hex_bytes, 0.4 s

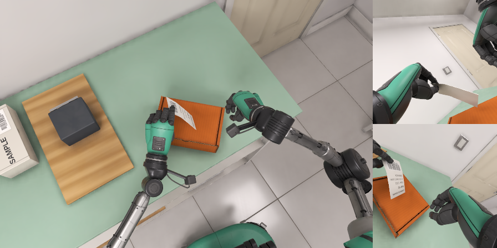R 156 800 333, -17 98 6, -24 -10 97, 5, tips 15 37 125, 21 57 125, 4 57 125, -13 57 121, -28 60 109. L -27 764 327, 14 39 91, -7 92 -38, 0, tips 13 -44 123, 18 -52 125, 6 -45 63, -10 -43 56, -22 -42 51. Base. Camera 962, 2 94 35, 100 -2 0

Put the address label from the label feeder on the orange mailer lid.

800800800800800800F20800800800800800800800800800800800800800800800800800800800800800FF380080080080080080080080080080080080080080080080356390C
